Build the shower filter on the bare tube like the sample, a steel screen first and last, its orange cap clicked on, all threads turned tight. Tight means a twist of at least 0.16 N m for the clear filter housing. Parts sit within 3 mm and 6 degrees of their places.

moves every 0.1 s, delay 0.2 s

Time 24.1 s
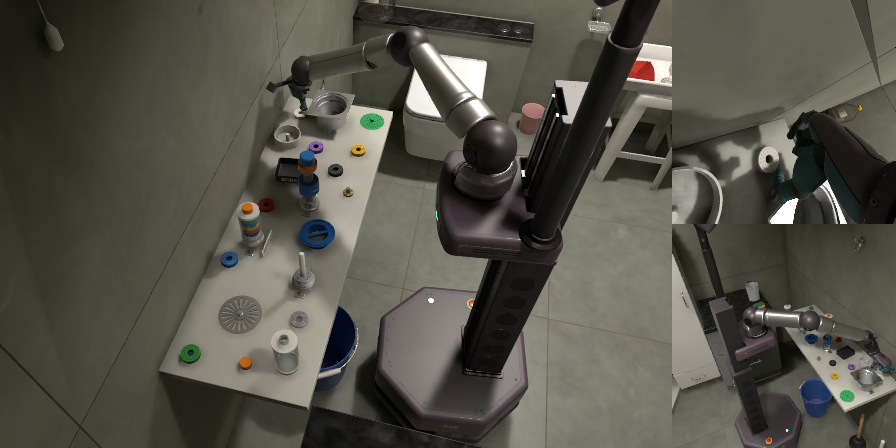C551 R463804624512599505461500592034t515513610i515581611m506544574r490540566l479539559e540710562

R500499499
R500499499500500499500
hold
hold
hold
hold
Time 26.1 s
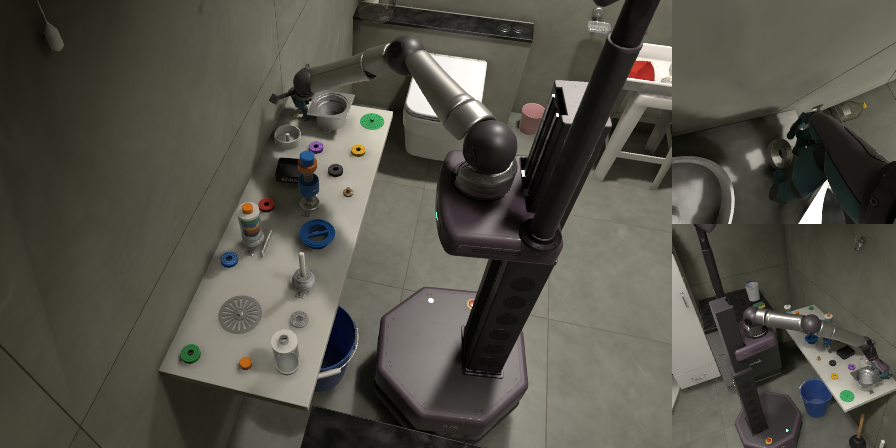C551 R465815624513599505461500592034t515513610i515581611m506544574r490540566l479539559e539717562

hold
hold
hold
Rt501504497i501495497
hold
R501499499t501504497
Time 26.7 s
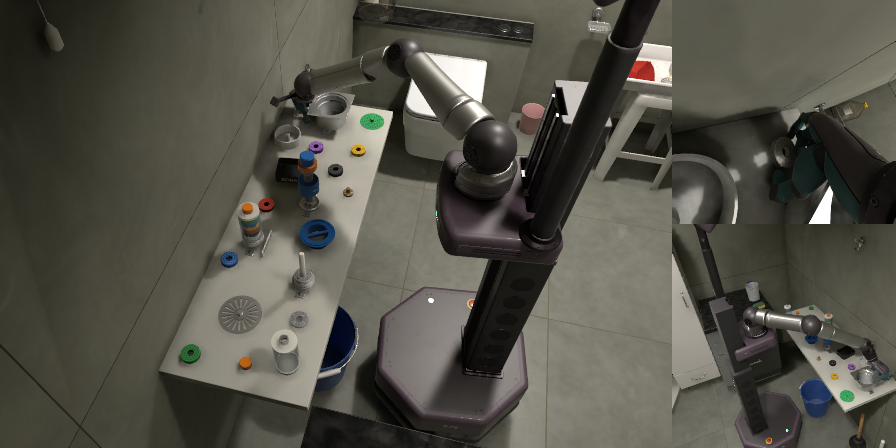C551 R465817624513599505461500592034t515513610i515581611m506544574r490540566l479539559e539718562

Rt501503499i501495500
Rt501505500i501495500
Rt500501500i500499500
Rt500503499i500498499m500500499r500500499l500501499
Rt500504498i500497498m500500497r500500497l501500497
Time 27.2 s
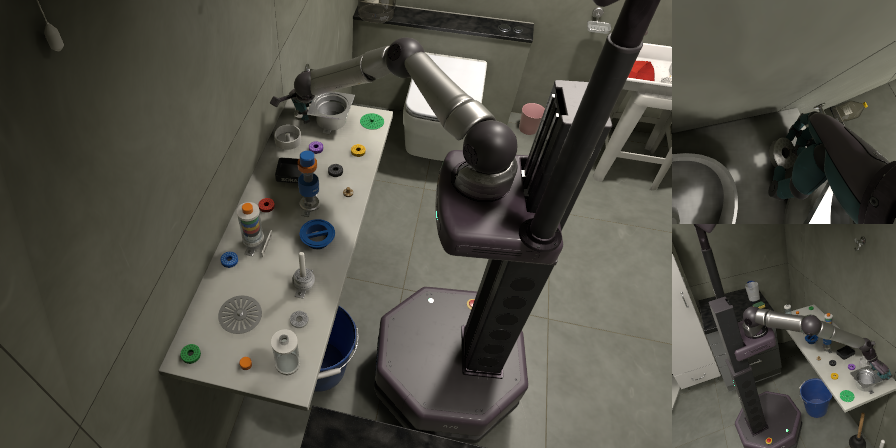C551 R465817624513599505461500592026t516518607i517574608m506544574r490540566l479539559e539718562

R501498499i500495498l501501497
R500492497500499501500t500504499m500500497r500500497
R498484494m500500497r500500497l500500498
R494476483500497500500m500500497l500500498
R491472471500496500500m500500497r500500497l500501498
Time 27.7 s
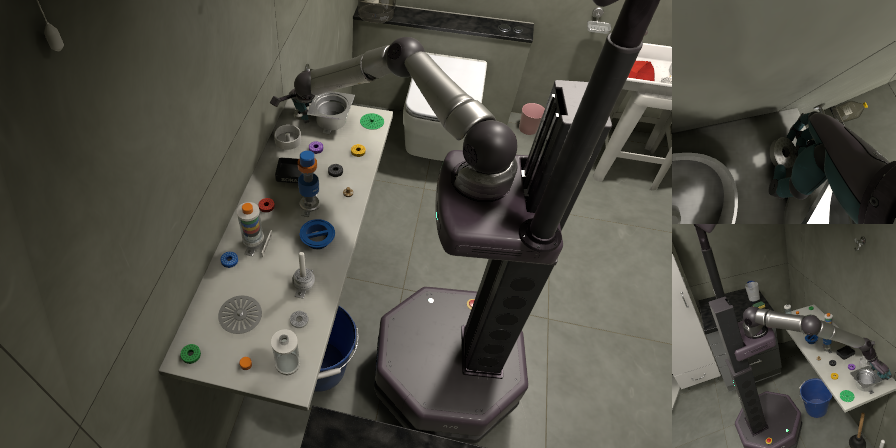C551 R465816623513599505461500592025t517520606i516575608m506544570r490540563l479540556e539718562

R491470456
R495470447m500500497r500501498l500501498
R500472440
R506476437e503459489
R513480436r500501499e505462489
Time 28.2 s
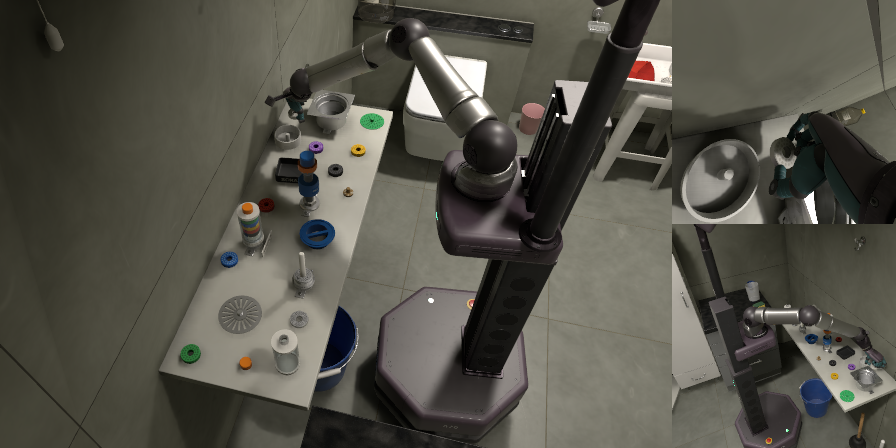C551 R462806611512599506457500590025t516520606i516575608m506544566r490540559l478541553e540704560

R520483436e507464489
R527486437500501499500e508466488
R531487438500502500500
R533489439
R534491441499502500500
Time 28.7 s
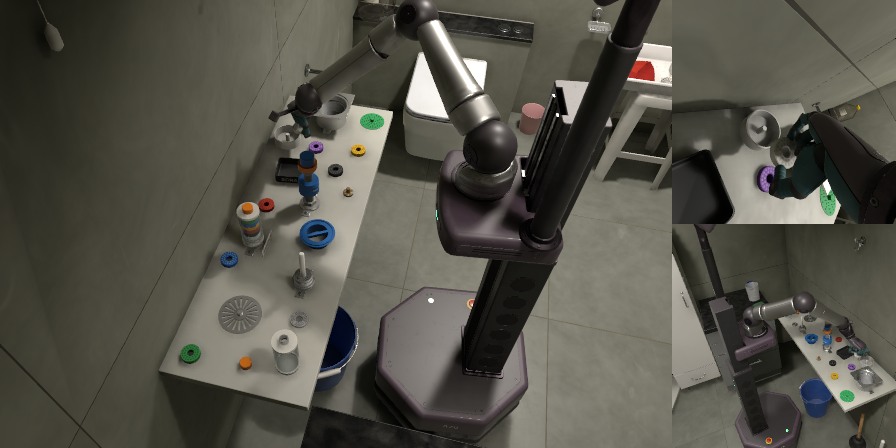C551 R468797584512599506457499590025t516520606i516575608m506544565r490542558l478541552e542687555

R535494441499502499500
R536497441499502499500e501483489
R536501441500502499500e498489491
R536505441500502500500
R533512441499502500500
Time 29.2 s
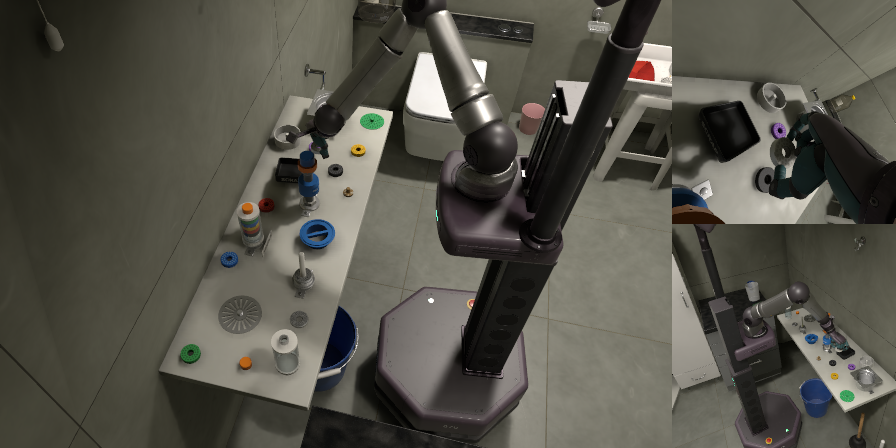C551 R484794557512599506460499592025t516520606i516575608m506544565r490542558l478541552e544675549

R530517441499502500500
R526522440499502499500e467522494
R522525440500502499500e460530493
R514527442500502499500e455536489
R508528447500502500500e454539485
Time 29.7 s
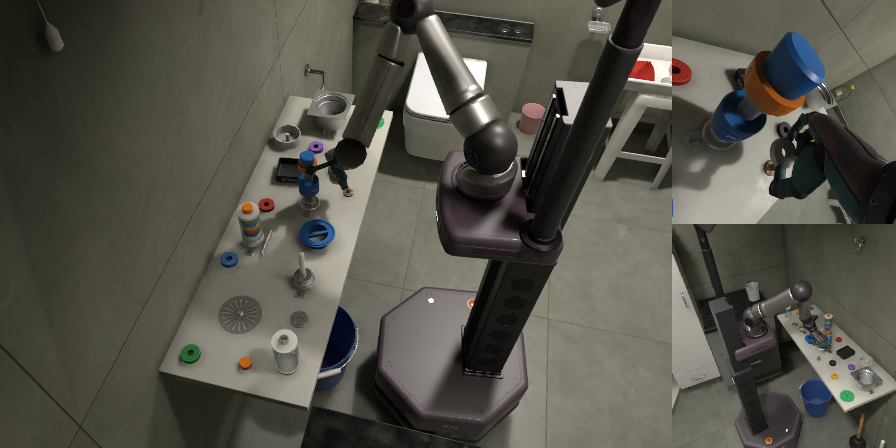C551 R497800531513599505463500593025t516520606i516575608m506544565r490542558l478541552e537677546

R503528462e462537487
R501528477
R501524491
R501519497
R501512499
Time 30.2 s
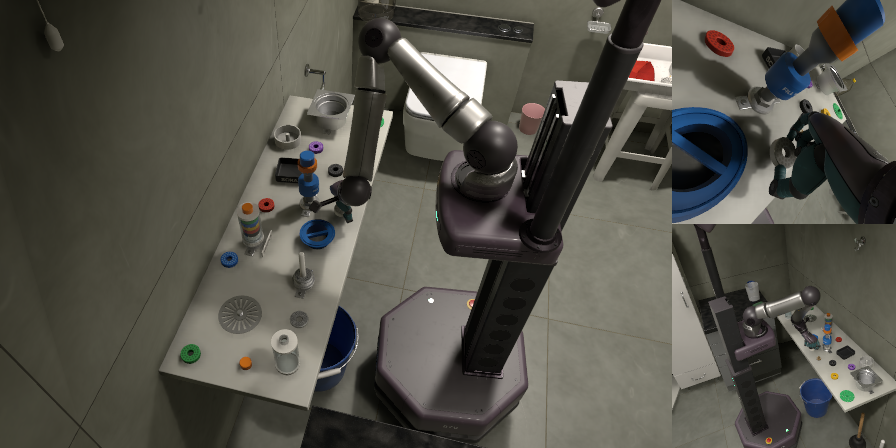C551 R499812514513599505465500594025t516520606i516575608m506544565r490542558l478541552e520692541

R501507500
hold
hold
hold
hold
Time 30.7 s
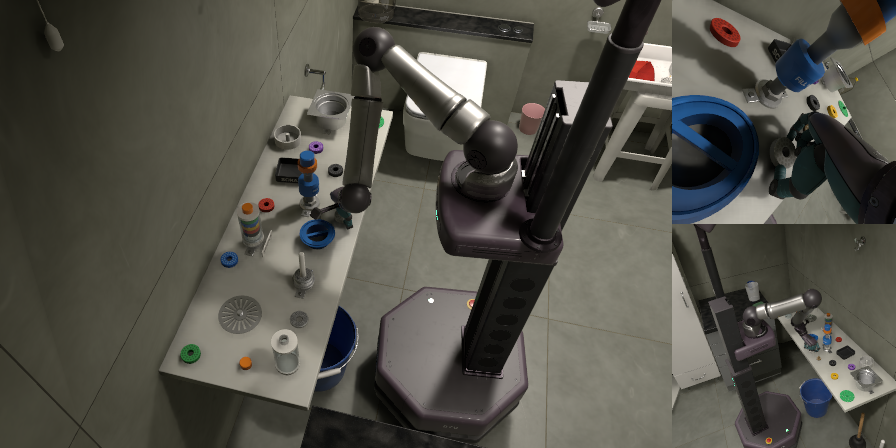C551 R499817513513599505465500594025t516520606i516575608m506544565r490542558l478541552e517698540

hold
R500500500
R500500501
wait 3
Rt500502500i501496499
Rt500501500i500499500
Rt500499500i500501500
Rt499497501i499503500
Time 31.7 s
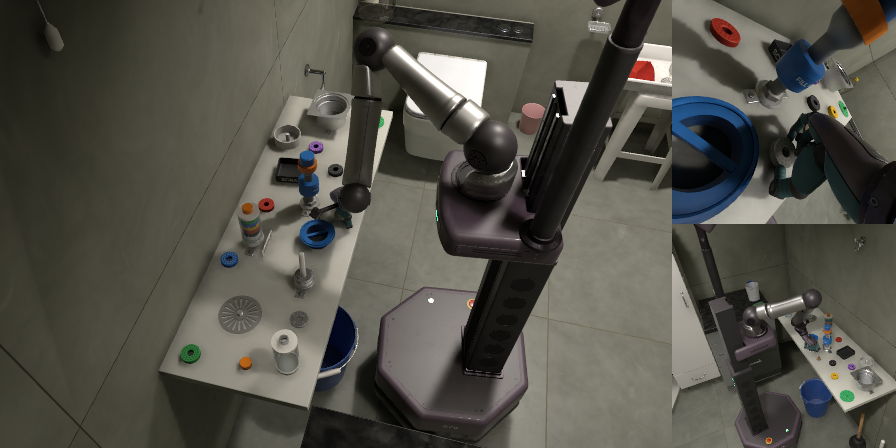C551 R499817514513599505465500594025t516519606i516575608m506544565r490542558l478541552e517698540

Rt499495503i499504502
hold
Ri499502502m500500504r500500502l500499502
Ri500501501m500500506l500499504
Rt500499500m500500506r500499506l500499503
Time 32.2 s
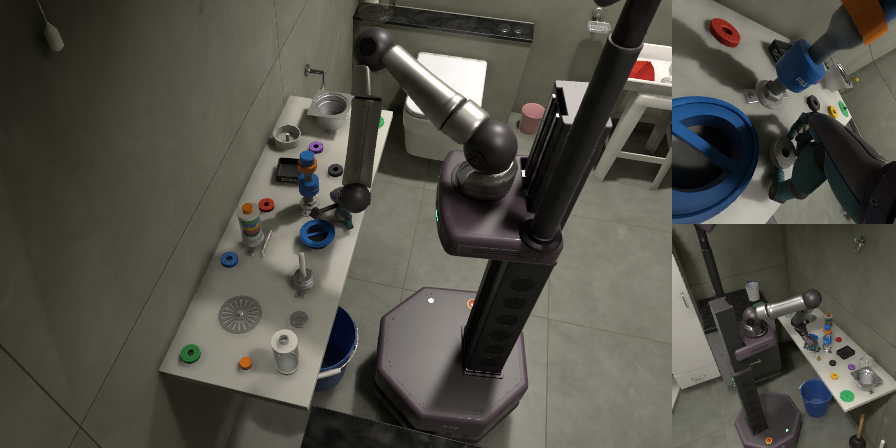C551 R499817514513599505465500594032t516514609i515579610m506544565r490542558l478541552e517698540

R501499500499500502500m500500505
R501498500498500505500r500499505l500500502
R502498500496500511500m500500502
R502498501495500516500
R502498501493500519500m500500501l501500502e518507519
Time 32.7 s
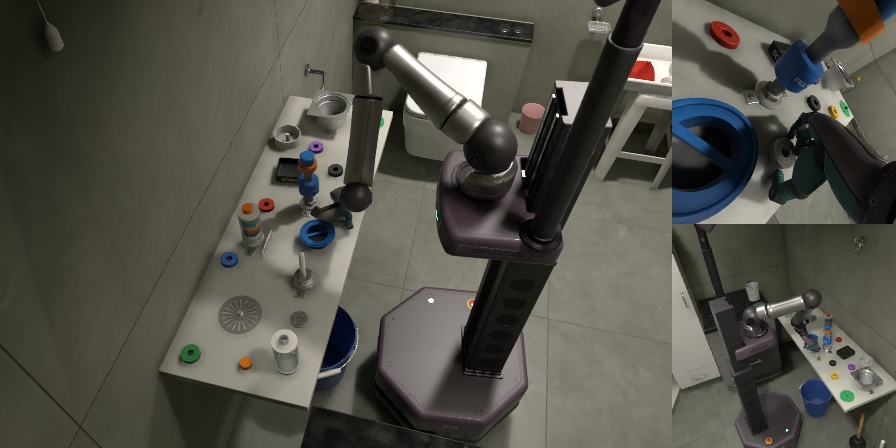C551 R499817514510599504465500594033t516513609i515580610m506544573r490540565l478540557e518697541

R502499500492500521500
R502500500492500522500
R502501500492500522500
R502502499493500519500
R502502499494500515500
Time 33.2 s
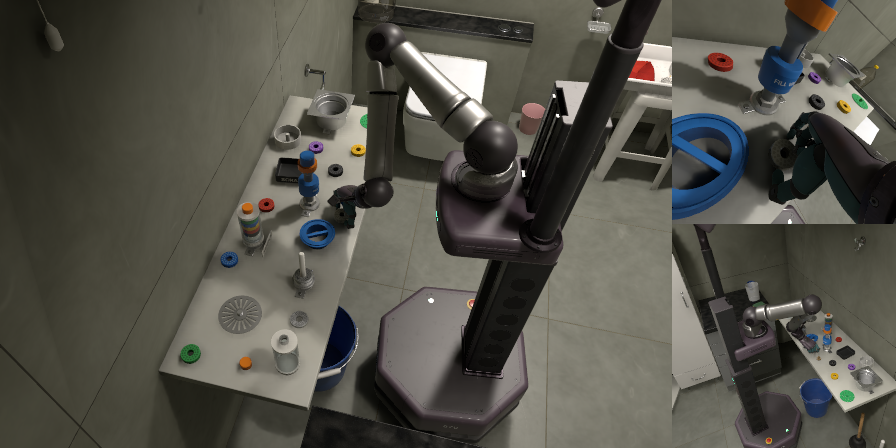C551 R498816514484599494465500594033t516513609i515580610m506544574r490540566l479540559e524700548

R502501499496500510500
R501501500498500506500
hold
hold
hold
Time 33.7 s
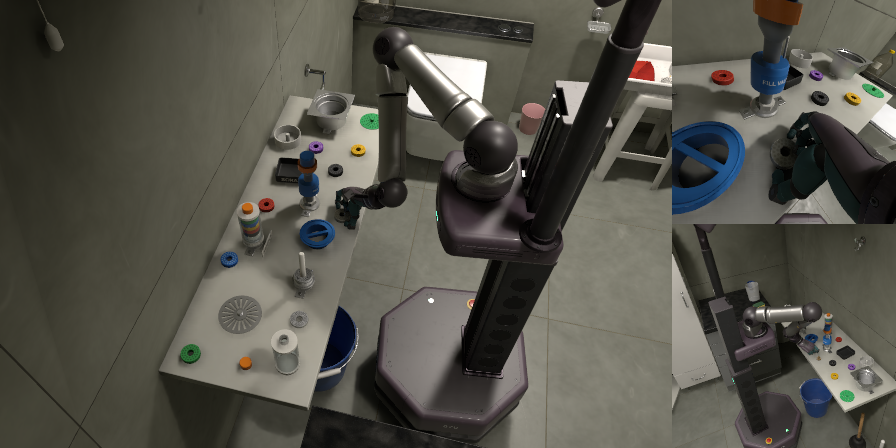C551 R498817513465593486465500594033t516513609i515580610m506544574r490540566l479540559e529706554

Rt501505497i501495497
hold
Rt500505498
Rt500505499i500495499
Rt500501500i500499500
Rt500502499i500497499m500500499r500500499
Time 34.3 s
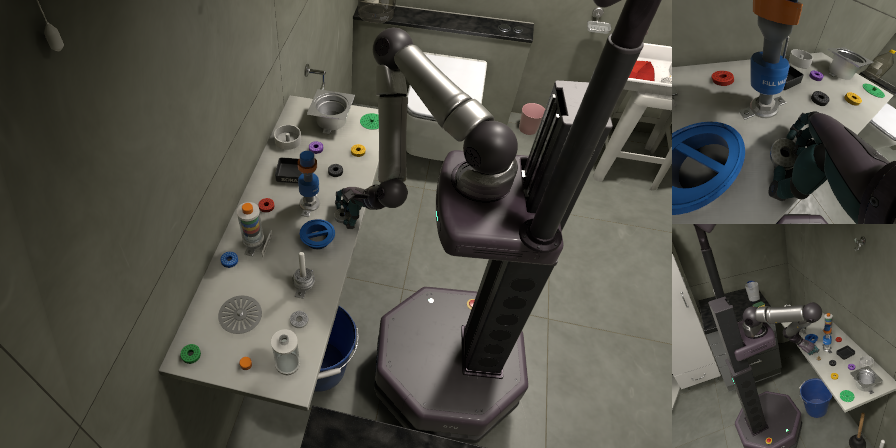C551 R498817513464592486465500594026t516518607i516576608m506544574r490540566l479540559e529707554

R501498500t500503499i500496499m500500497r500500497l500500497
R501492500t500504499
R500484498i501496499m500500497r500500497
R494471492500502501500m500500497r500500497l500501498e503476497
R486462483500503501500m500500497l500501498e498472491
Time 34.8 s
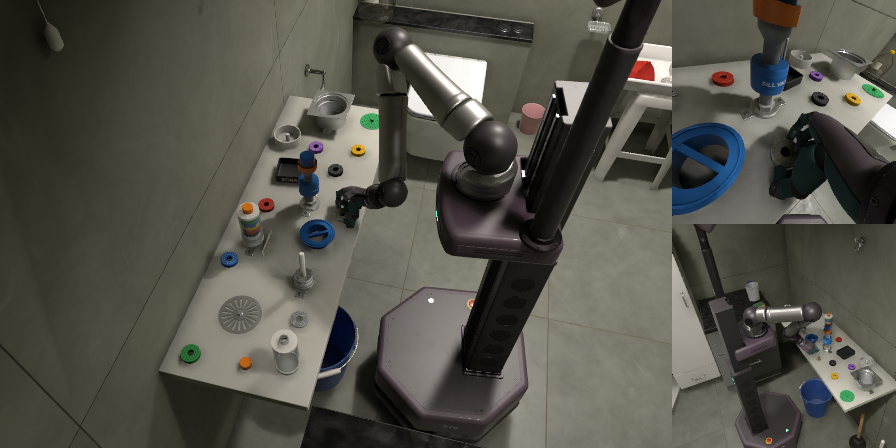C551 R498817513464592487465500594025t516519606i516575608m506544572r490540563l479540557e530706554

R477460471m500500497r500500497l500501498
R470464460500501500500
R466469452500498500500m500500497r499501498l500501498
R466471448500495500500e472488469
R469470447500492500500e477488471
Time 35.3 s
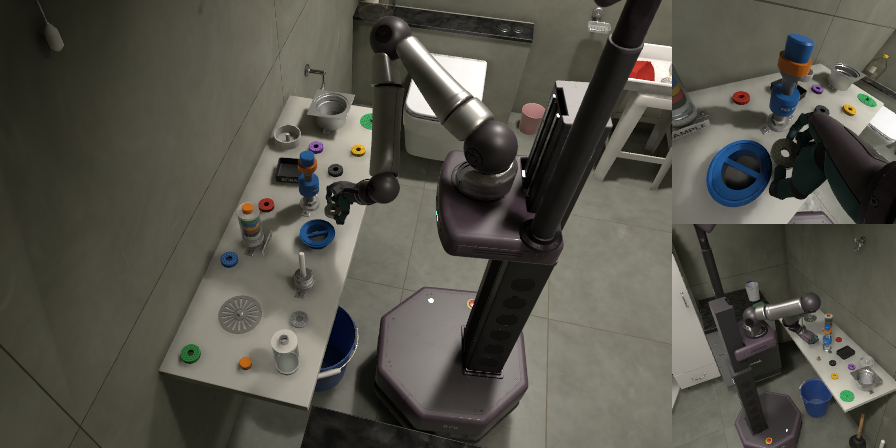C551 R490801503463592488467500595025t516519606i517575608m506544567r491540559l478541554e527696549

R474468447500489500500m500501499r500501499
R478465447499487500500
R483464447499485500500
R486465447500485500500e492482477
R489470449500485500500
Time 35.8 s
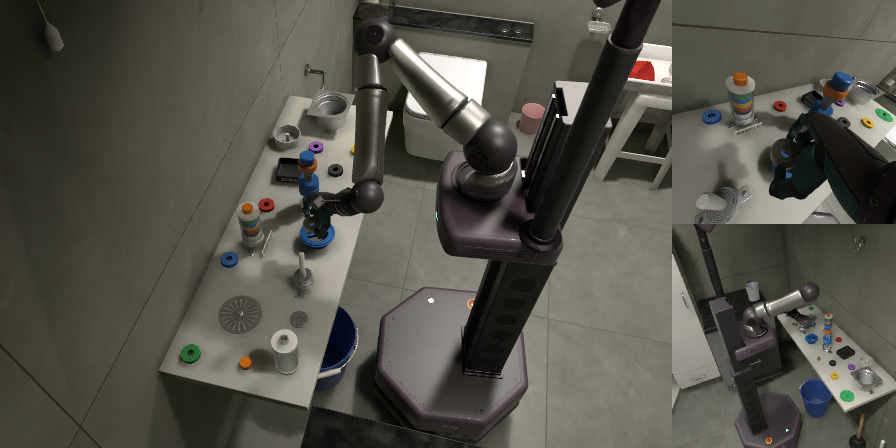C551 R478788480465592483455500589025t516519606i517575608m506545565r490542558l478542552e517690536

R492480454500487500500
R494490462499489501500
R498500472499493501500
R499505482500495501500
R500506491500498500500
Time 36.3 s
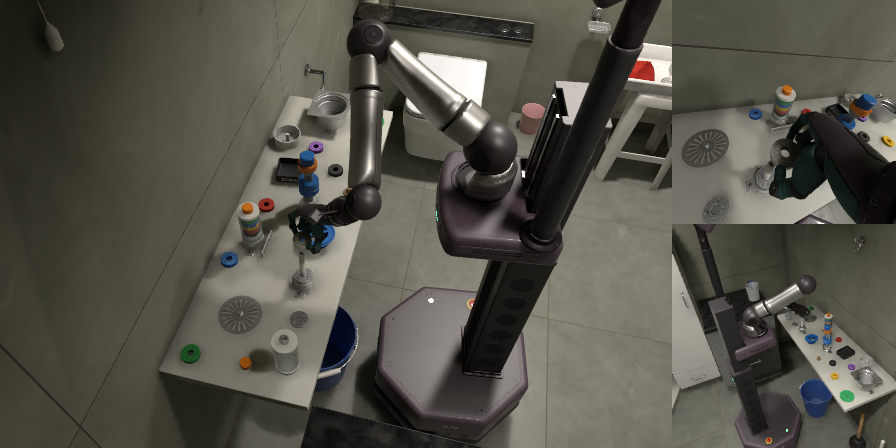C551 R474779461469592477439500579025t516519606i517575608m506545565r490542558l478542552e513684526

R500504497
hold
Rt501504500i500496499r500501500
R501500500
hold
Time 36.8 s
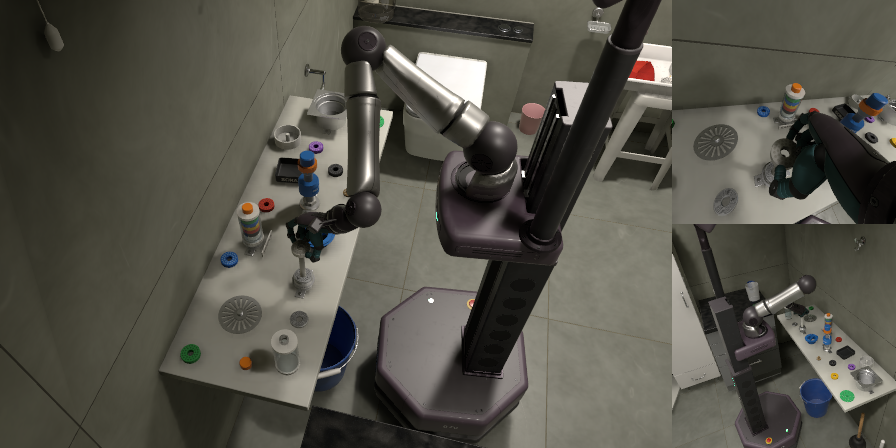C551 R473781456470592475436500577025t516519606i517575608m506545565r490542558l478542552e510686522

hold
hold
R501504502
R501509502
R501515502e493514501
R501519502
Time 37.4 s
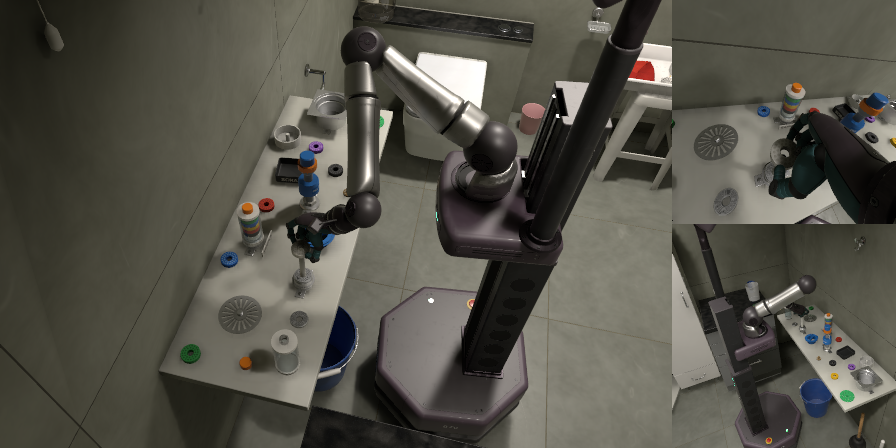C551 R473781456470592475436500577025t517519607i516575607m506545565r490542558l478542552e510686522

R501526501
R501534501
R501541500
R502543500e485535492
R502537501
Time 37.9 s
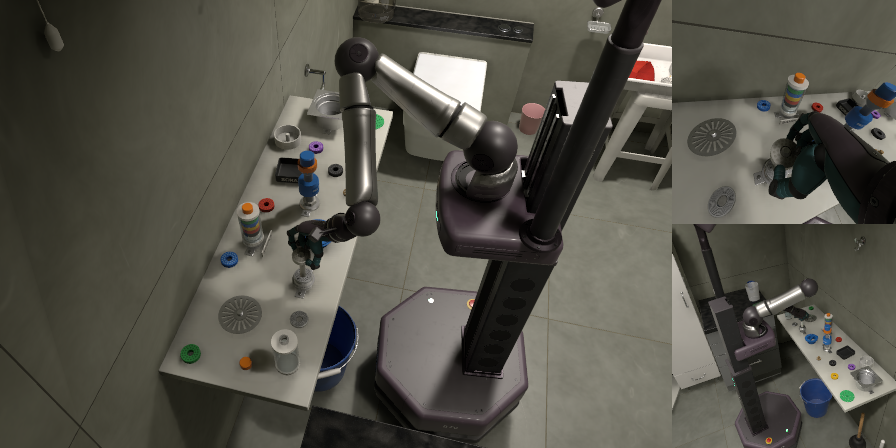C551 R473790457470592475436500577025t517519607i516575607m506545565r490542558l478542552e506693521

R502529501
R501517501
R501510501
R501504500
hold
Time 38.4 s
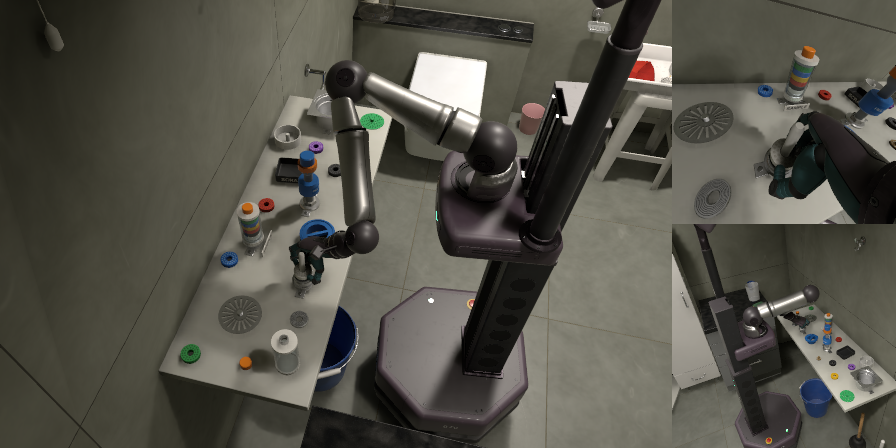C551 R473805457470592475436500577025t517519607i516575607m506545565r490542558l478542552e501705518

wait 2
Rt500503499i500497499
Rt500501500i500499500
Rt500499500i500501500
Rt499497501i499503500
Rt499495503i499505502
Rt499496503
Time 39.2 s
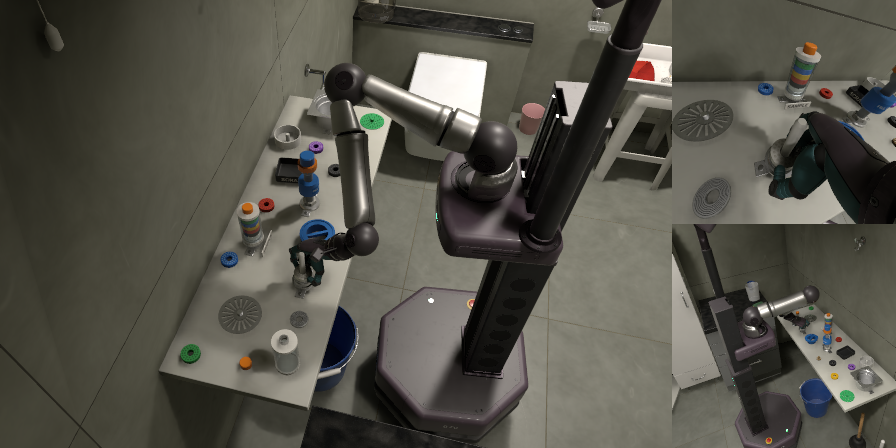C551 R473807457470592475436500577026t517519607i516575608m506545565r490542558l478542552e501706518

Ri499502502m500499504r500499502l500499502
Rt500499500m500500506r500499505l501498505
R501498501m500500506
R505493503m500499505r500500503l500500503
R510488508500501500500t499500500m500499504r500500502l500500502
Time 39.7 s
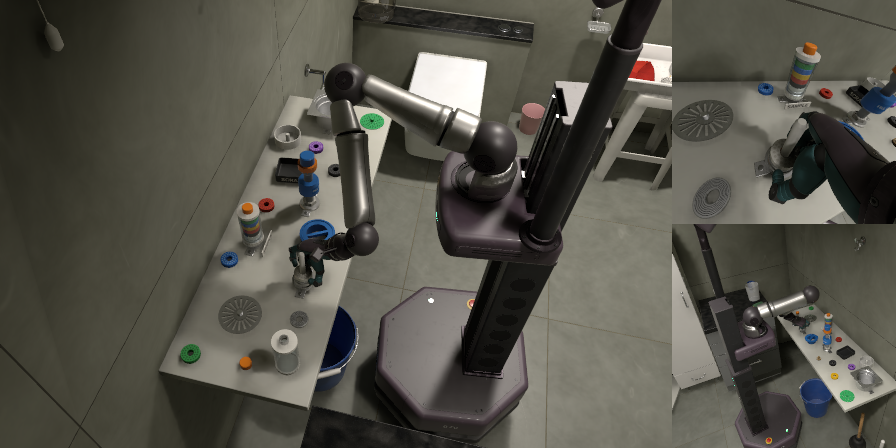C551 R473807457470592475436500577033t516514610i515580610m506544568r490541560l478540555e501706518

R520484518500505500500r500500502
R527483529501509499500e512488519
R527487542501515498500r500500502l500499501e516490526
R522494550502519497500r500499501e517493529
R517499555502522497500r500499501e518495528
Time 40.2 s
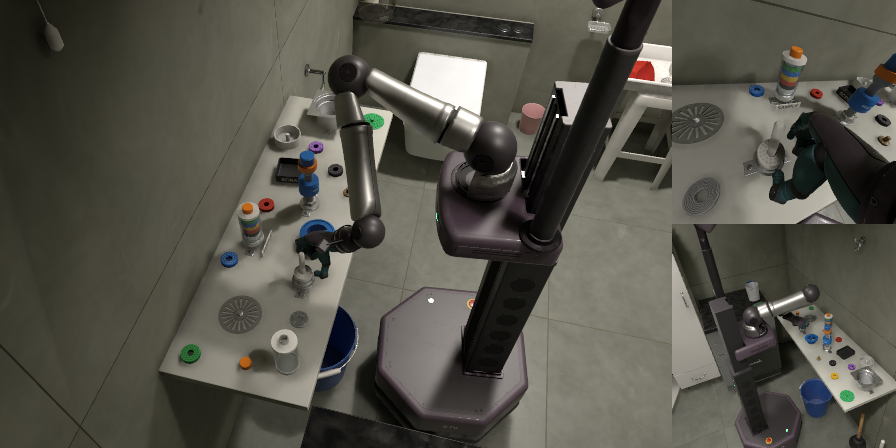C551 R477803460469592476438500579033t515514610i515580610m506543574r490541564l478540558e503702521

R515502557502523496500e520496528
R515502558501523496500e523495529
R516503560501523497500e526495532
R516502562501523498500e530493533
R516501563501522499500e534492534
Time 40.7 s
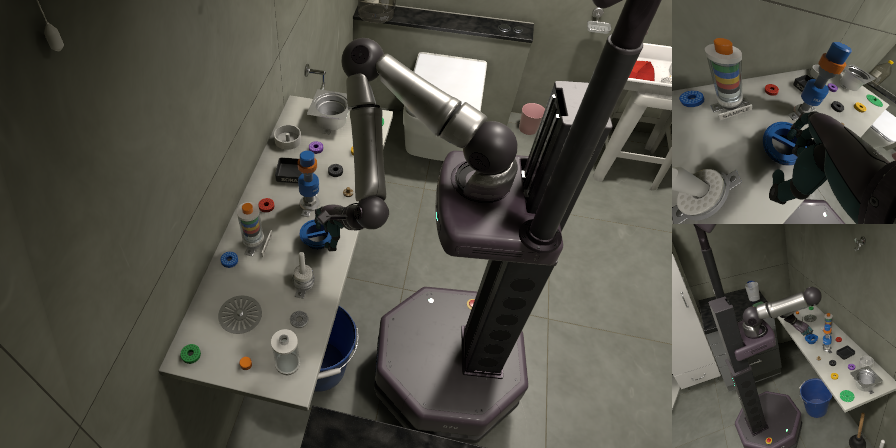C551 R485801482468594487463500593033t515514610i515580610m506543574r490540566l478539559e512699534

R516500565501521499500e538489532
R515500566500520500500e541487531
R514500566500519501500e542487528
R513499566500518502500e543487525
R513499566501517502500e542488521
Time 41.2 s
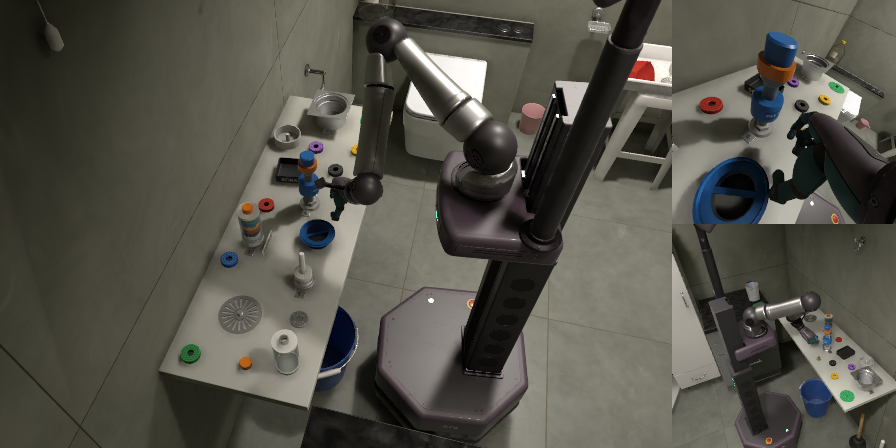C551 R492802512468595499498500600033t515514610i515580610m506543574r490540566l478539559e526696548

R512499566501516502500e541489518
R511500565501516502500e538490515
R509501561501514502500e532493512
R507503550501512502500e523498509
R504505537501508501500e515502507
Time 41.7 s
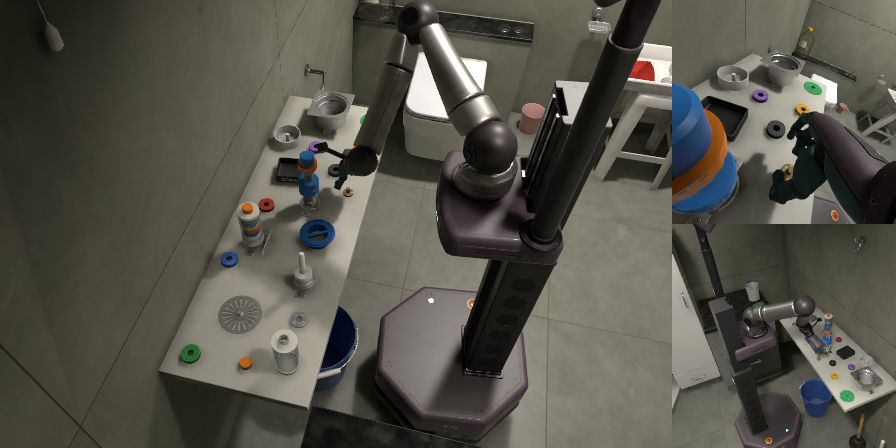C551 R496802541467594508523500597033t515514610i515580610m506543574r490540566l478539559e544690558

R501507521500505501500
R500506510
R500504503
hold
hold
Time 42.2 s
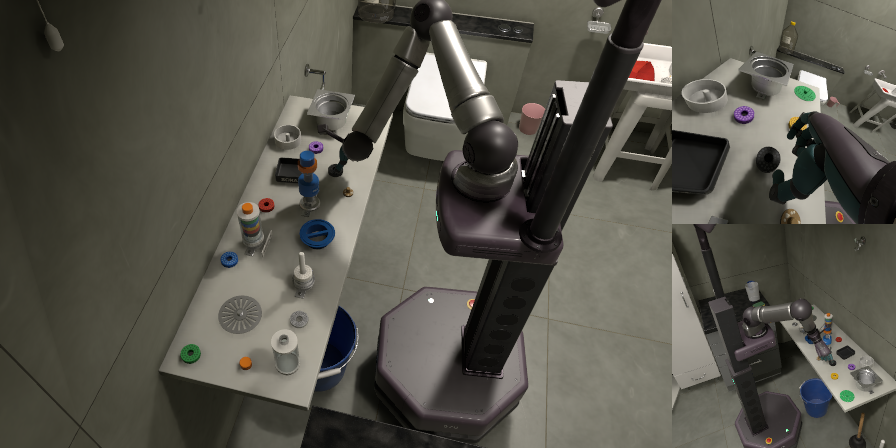C551 R498804557466593512535500594033t515514610i515580610m506543574r490540566l478539559e551691561

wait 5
R501499498
hold
hold
hold
R499504500
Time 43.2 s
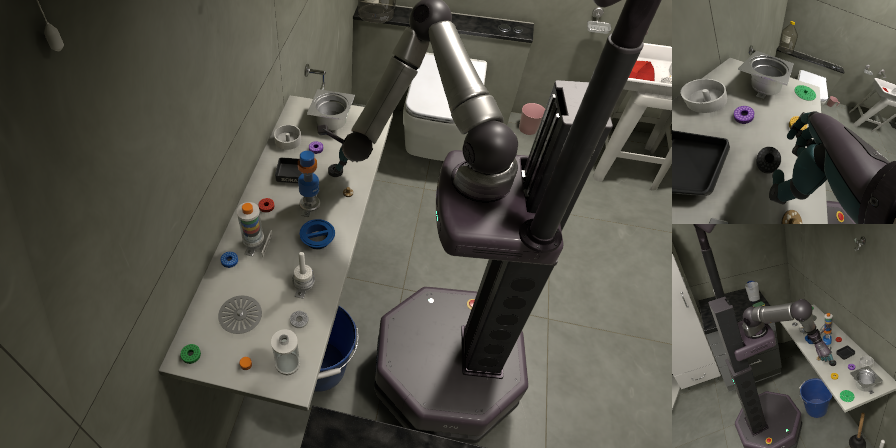C551 R498805557466593512535500594033t515514610i515580610m506543574r490540566l478539559e551691561

R498510501
R495519501
R493524502
R492524502
R493521502
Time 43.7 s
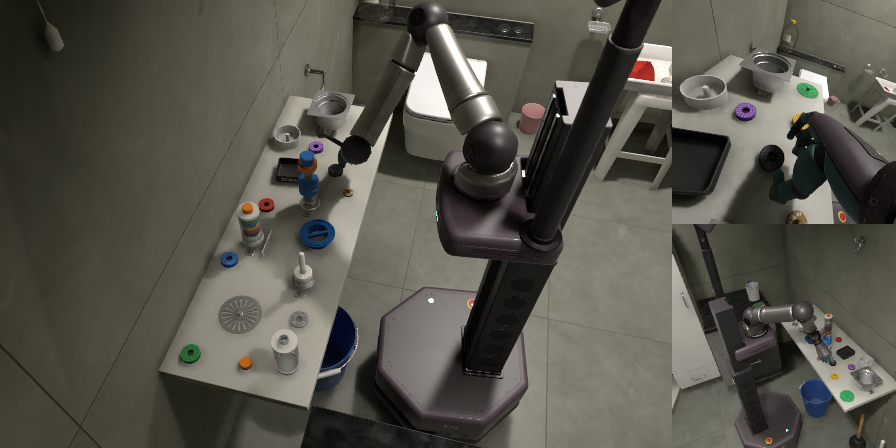C551 R496809557466593512535500594033t515514610i515580610m506543574r490540566l478539559e549694561

R495516501
R497511501
R498506500
R499502500
hold
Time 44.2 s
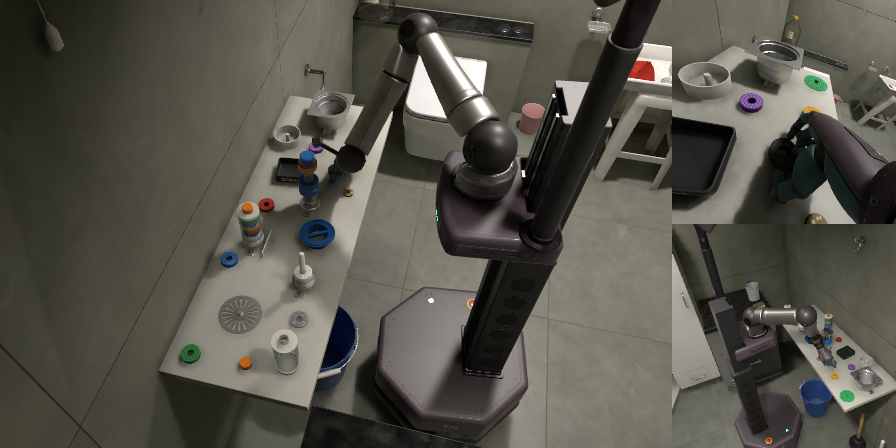C551 R494817558466593512535500594033t515514610i515580610m506543574r490540566l478539559e545701562

hold
Rt501504497i501495497
hold
R501500500t501504498
Rt501506499i501495500
Rt500501500i500499500
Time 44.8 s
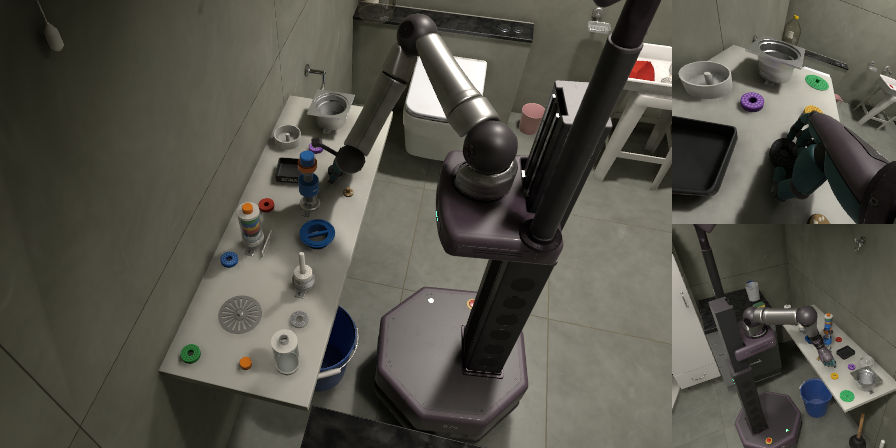C551 R493817558466593512535500594027t516517607i516576608m506543574r490540566l478539559e544702562

Rt500502499i500497499m500500499r500500499
Rt500503499i500496498m500500497r500500497l501501497
hold
R501496499t501504499m500500497r500500497e504500502
R503489498m500500497r500500497l500500498
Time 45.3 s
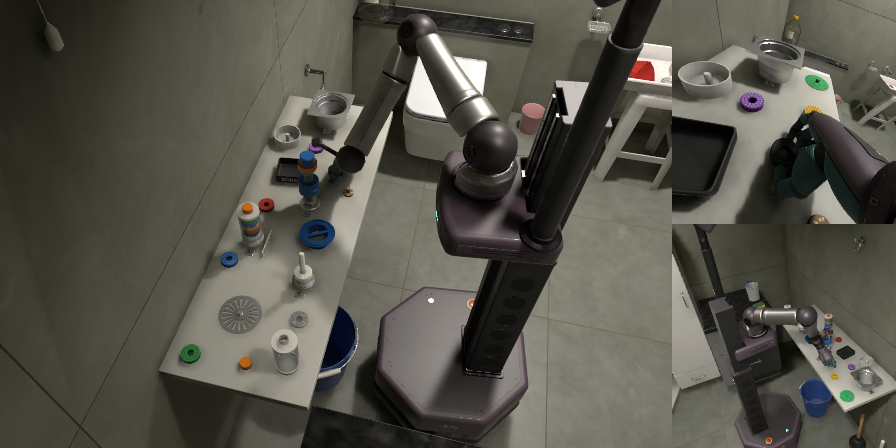C551 R493817558466593512535500594025t516519606i516575607m506543572r490540564l479539558e544702562

R505480493500499500500m500500497l500500498
R508470486500496500500t500504499m500500497r500500497l500501498
R508467473500494500500
R506469458500492500500m500500497r500501498l500501498e496478490
R503475445500490500500e485487488
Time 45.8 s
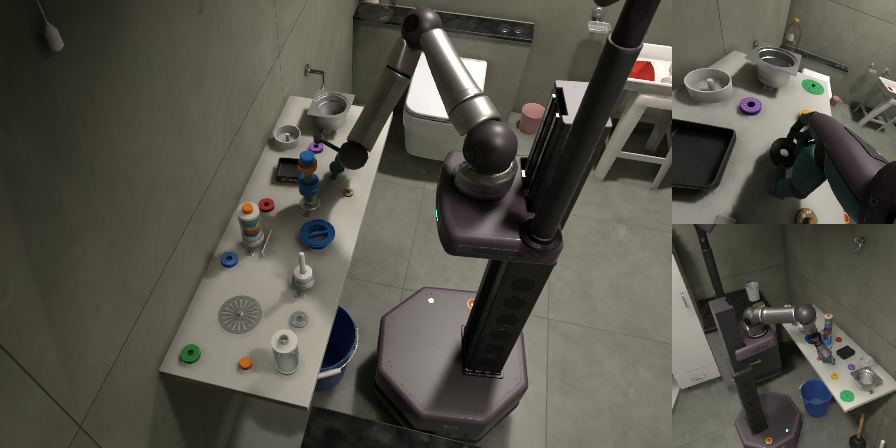C551 R495810556466593512533500594025t517519606i516575607m506544567r490540560l479540554e546698562

R499480438500489500500e476495486
R496482436500489500500m500501499r499501499e469499482
R493484436500489500500e465502480
R489484437500489500500e463502478
R487484438500488500500e463502475
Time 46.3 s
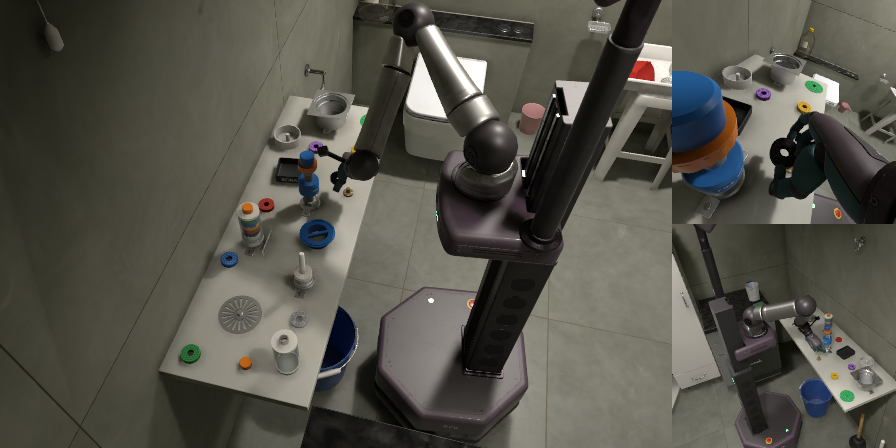C551 R495800532465593507519500598025t517519606i516575607m506544565r490542558l478541553e540692556

R484483439500486500500e465500473
R481481440500484500500e468498471
R480480441500483500500e471495471
R479479442500482500500e474493471
R480478442500481500500e477492471
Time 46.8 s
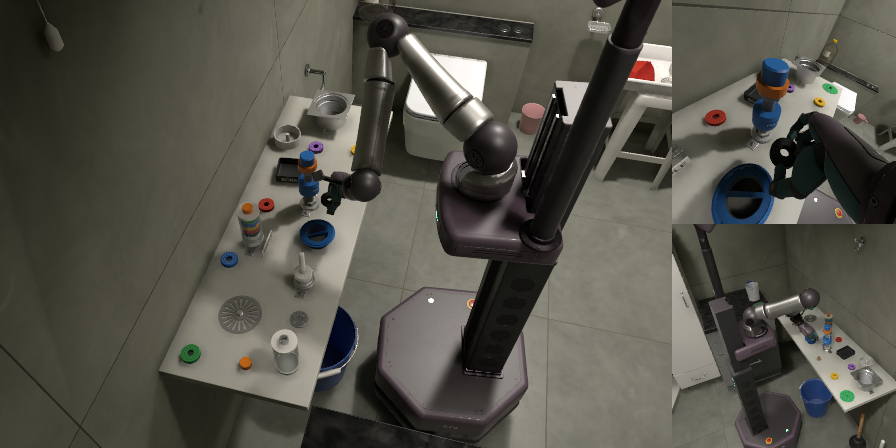C551 R488793505464593500499500600025t517519606i516575607m506544564r490542558l478541553e525692545

R481477442500479500500e481490472
R481476442499478501500e485489473
R482476442499478500500e487489474
R482478443499478500500e488490475
R484483445500479500500e486495475
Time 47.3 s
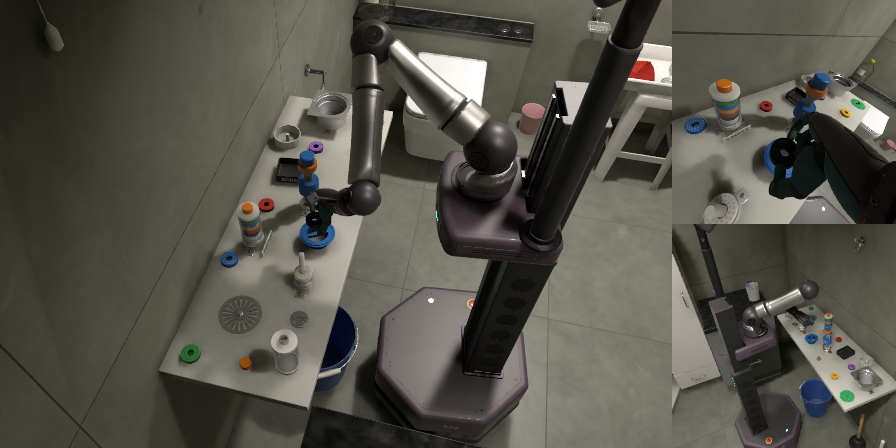C551 R481785482466594491473499596025t517519606i516575607m506544564r490542558l478541553e515688533

R486491452500481501500e486500477
R490499462500486501500e486506481
R493505476500491501500
R498507488499495500500
R500505496t499503500i501495499
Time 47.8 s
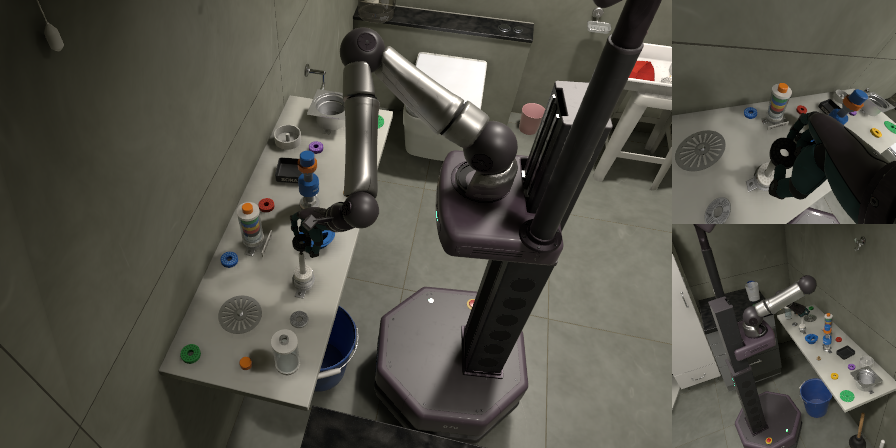C551 R474779459470593481446499584025t517519606i516575607m506544564r490542558l478541553e510687522

hold
hold
hold
hold
hold
